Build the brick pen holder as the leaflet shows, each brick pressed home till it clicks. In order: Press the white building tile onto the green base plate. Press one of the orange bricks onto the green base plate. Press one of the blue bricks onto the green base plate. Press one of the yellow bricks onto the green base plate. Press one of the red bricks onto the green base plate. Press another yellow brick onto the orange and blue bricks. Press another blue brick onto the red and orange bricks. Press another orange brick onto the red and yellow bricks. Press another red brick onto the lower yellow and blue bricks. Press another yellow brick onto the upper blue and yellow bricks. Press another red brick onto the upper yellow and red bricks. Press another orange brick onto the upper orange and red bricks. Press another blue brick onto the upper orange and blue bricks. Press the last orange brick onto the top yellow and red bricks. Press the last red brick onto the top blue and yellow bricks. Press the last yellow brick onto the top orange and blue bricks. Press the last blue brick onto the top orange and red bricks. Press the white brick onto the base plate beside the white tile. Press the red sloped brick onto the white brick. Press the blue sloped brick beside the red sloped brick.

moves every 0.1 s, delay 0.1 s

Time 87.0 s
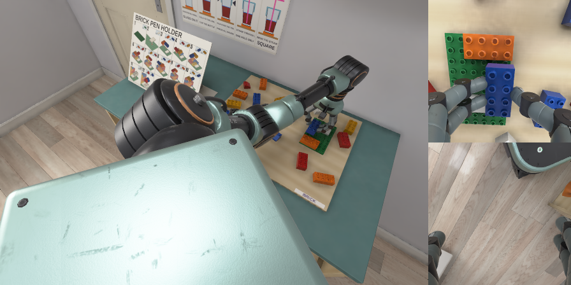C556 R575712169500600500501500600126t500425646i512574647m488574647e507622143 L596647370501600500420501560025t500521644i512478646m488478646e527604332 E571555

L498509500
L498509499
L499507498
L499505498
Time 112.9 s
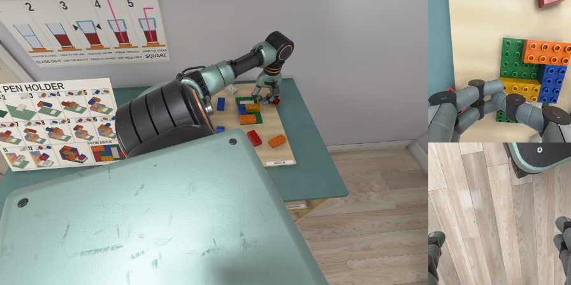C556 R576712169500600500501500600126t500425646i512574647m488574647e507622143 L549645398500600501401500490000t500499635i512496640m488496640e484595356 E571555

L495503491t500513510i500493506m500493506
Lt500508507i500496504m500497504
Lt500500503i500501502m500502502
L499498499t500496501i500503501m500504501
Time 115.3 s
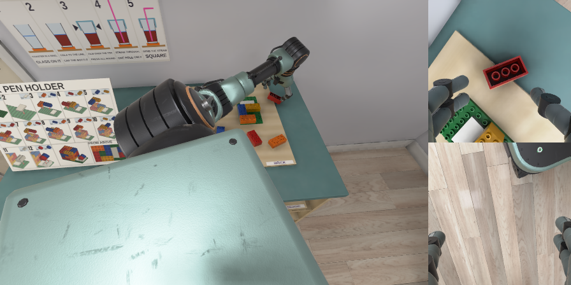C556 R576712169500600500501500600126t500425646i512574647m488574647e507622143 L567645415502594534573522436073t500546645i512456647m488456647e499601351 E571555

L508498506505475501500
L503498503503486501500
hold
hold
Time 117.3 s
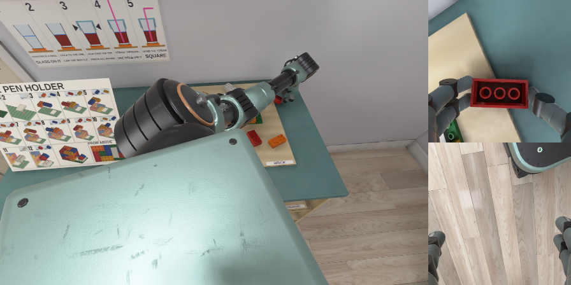C556 R575712169500600500501500600126t500425646i512574647m488574647e507622143 L569656418489592538590526464058t500538645i512462647m488463647e515601344 E571555

L499497499
L499492499
L499486500i500515498m500515498
L499483500
L499482498499499500500
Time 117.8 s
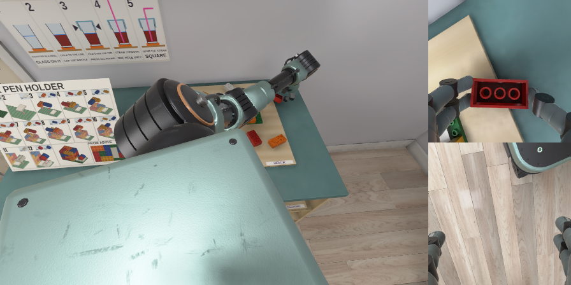C556 R575712169500600500501500600126t500425646i512574647m488574647e507622143 L569654418489592538590526464058t500538645i512463646m488463646e515601345 E571555

L497483492494495501500
L496482483487491501500
L493485470476483501500
L489489457466476501500
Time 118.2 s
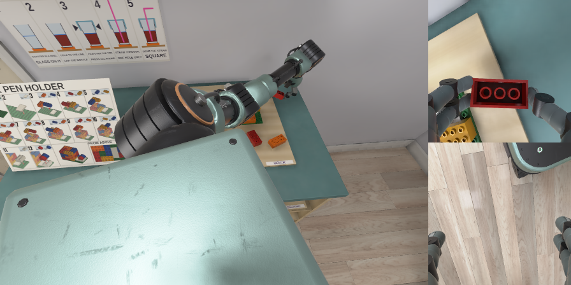C556 R575712169500600500501500600126t500425646i512574647m488574647e507622143 L569647415486595529592523468058t500538645i512463646m488463646e516598347 E571555

L487495451461474499500
L486500451462474495500
L486503455464475493500
L487505459468477491500
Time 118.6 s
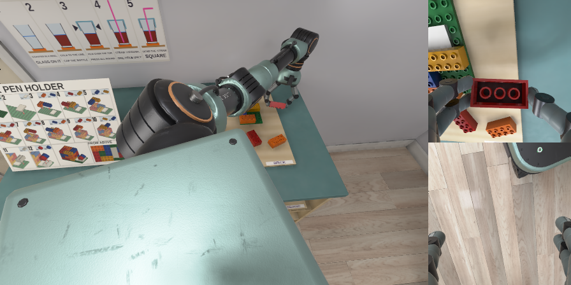C556 R575712169500600500501500600126t500425646i512574647m488574647e507622143 L564645395488596473599510494058t500538645i512463646m488463646e517590352 E571555

L489507466474481491500
L491510474481486493500
L495512484489492495500
L498512492
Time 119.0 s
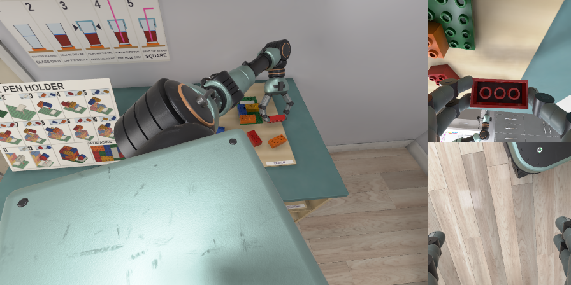C556 R575712169500600500501500600126t500425646i512574647m488574647e507622143 L561648380510579440598501518058t500538645i512463646m488463646e505595354 E571555

L499508497498499499500
hold
L499500499
hold
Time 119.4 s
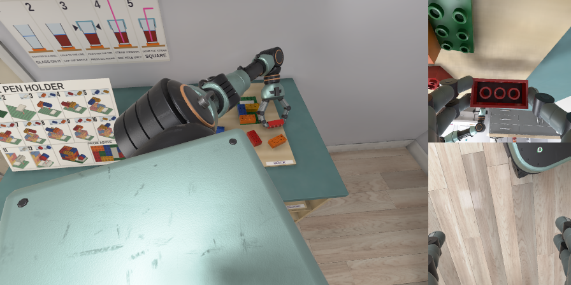C556 R575712169500600500501500600126t500425646i512574647m488574647e507622143 L560651378514576436598500522058t500538645i512463646m488463646e503596353 E571555

hold
L499500499
L500503499
L500504499
L500504499
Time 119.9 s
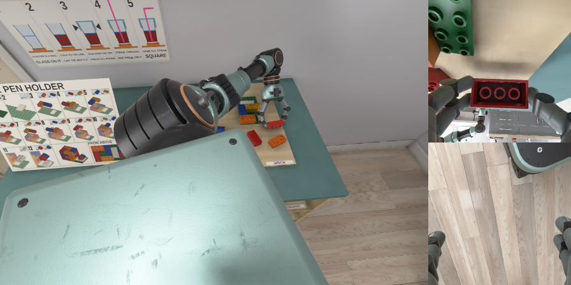C556 R575712169500600500501500600126t500425646i512574647m488574647e507622143 L560653378514576436598500522058t500538645i512463646m488463646e504596353 E571555

L499503500
L499503499
L499502499
L499502499
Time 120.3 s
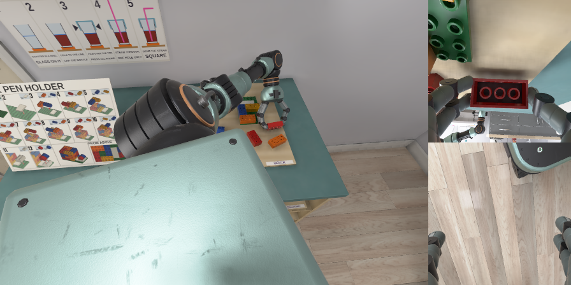C556 R575712169500600500501500600126t500425646i512574647m488574647e507622143 L560655378514576436598500522058t500538645i512463646m488463646e505596353 E571555

L499502499
hold
hold
Lt500482497i500514498m500514498
L500498499t500491499i500507499m500507499
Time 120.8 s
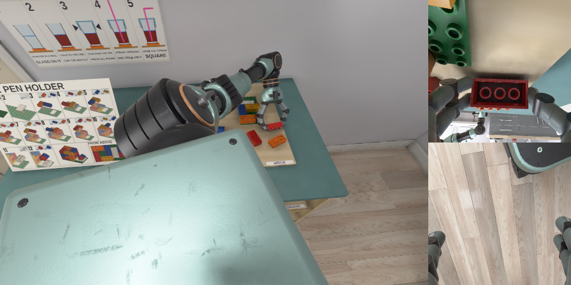C556 R575712169500600500501500600126t500425646i512574647m488574647e507622143 L560655378514576436598500522058t500538645i512463646m488463646e505596352 E571555

Lt500501500i500499500m500499500
Lt500502500i500498500m500498500
Lt500502500i500497500m500497500
Lt500503500i500496500m500496500
Lt500508500i500492500m500492500
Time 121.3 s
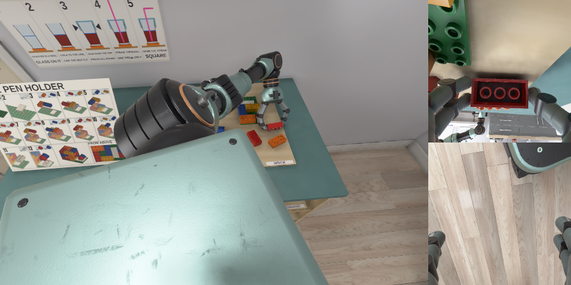C556 R575712169500600500501500600126t500425646i512574647m488574647e507622143 L560655378514576436598500522063t500541645i512460646m488460647e505596352 E571555

Lt500508500
hold
L499498500
L499490500
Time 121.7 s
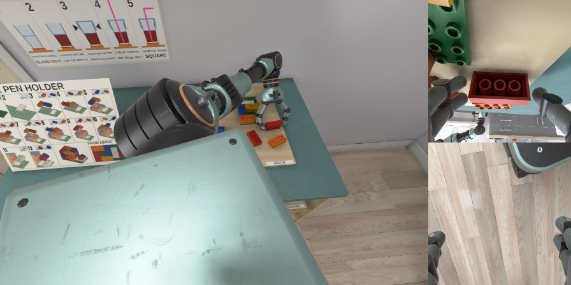C556 R575712169500600500501500600126t500425646i512574647m488574647e507622143 L560655378514576436598500522078t500548645i512453647m488453647e505596352 E571555

L499479499m500499500
L499472499
L499470499
L499478498
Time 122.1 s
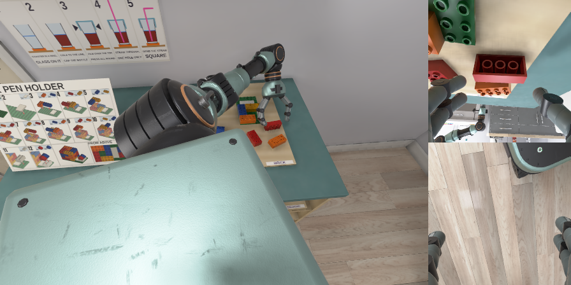C556 R575712169500600500501500600126t500425646i512574647m488574647e507622143 L560647378514576437598500522079t500549645i512453646m488453647e502596354 E571555

L499491498
hold
hold
L500499501503504499500
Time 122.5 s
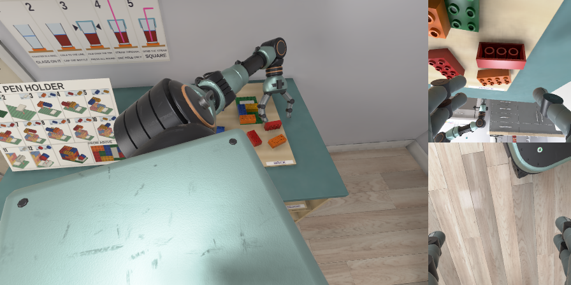C556 R575712169500600500501500600126t500425646i512574647m488574647e507622143 L560643378514576436598500522079t500549645i512453646m488453647e500595355 E571555

L500499502506509497500
L501499503511516493500
L502500505516524491500
L502498508520530490500
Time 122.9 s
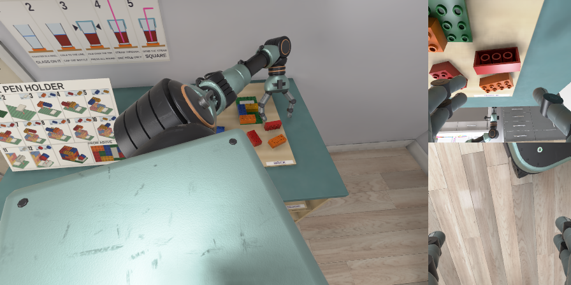C556 R575712169500600500501500600126t500425646i512574647m488574647e507622143 L561643379509582444600492504079t500549645i512453646m488453647e501595354 E571555

L504496510522535489500t500497500i500503500m500503500
L504494511522536491500t500495500i500504500m500504500
L504492511521538492500t500497500i500502500m500503500
L504492508519539494500t500495500i500504500m500504500
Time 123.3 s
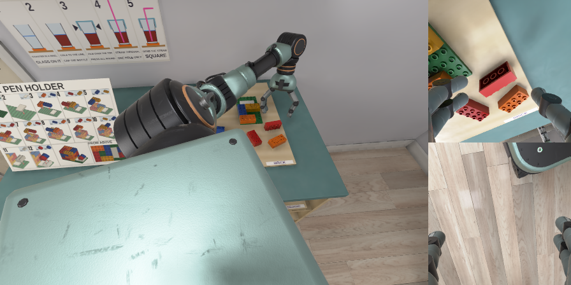C556 R575712169500600500501500600126t500425646i512574647m488574647e507622143 L562642385499596471586485451073t500546645i512455646m488455647e501597353 E571555

L503493505516540495500t500501500i500500501m500500501
L501496501513542497500t500501500i500499500m500499500
L500499498511543499500t500505500i500496500m500496500
L499502494509542501500
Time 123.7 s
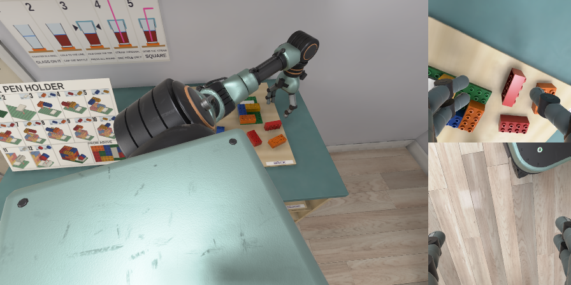C556 R575712169500600500501500600126t500425646i512574647m488574647e507622143 L563641387495600495541497409073t500545645i512456647m488456647e500600351 E571555

L498504492507543502500
L497505491506543504500
L497504491505544505500i500499500m500499500
L497504490504543506500
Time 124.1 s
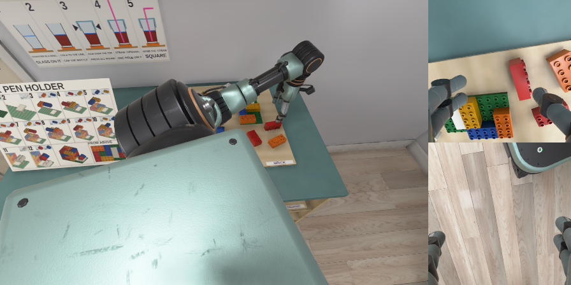C556 R575712169500600500501500600126t500425646i512574647m488574647e507622143 L563643385492599509478508403078t500548645i512453647m488453647e498605347 E571555

L496503489504543506500
L496502489504544507500
L496502489504543508500
L496501489504539509500
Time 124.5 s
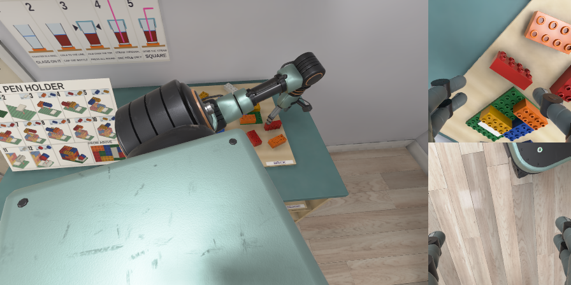C556 R575712169500600500501500600126t500425646i512574647m488574647e507622143 L561644381492598521424508435079t500549645i512453647m488453647e494609344 E571555

L496500491504534508500t500497500i500503500m500503500
L497500493503525506500t500495500
L498500495502516504500t500497500
Lt500495500i500504500m500504500
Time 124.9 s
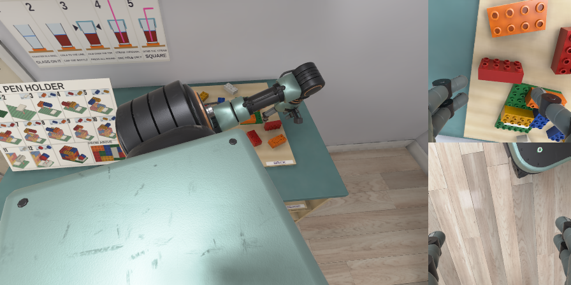C556 R575712169500600500501500600126t500425646i512574647m488574647e507622143 L560645378493596529403501474074t500545645i512455647m488455647e491612340 E571555

L499499499500502501500t500501500i500501500m500501500
L499499500t500501500
Li500499500m500499500
hold
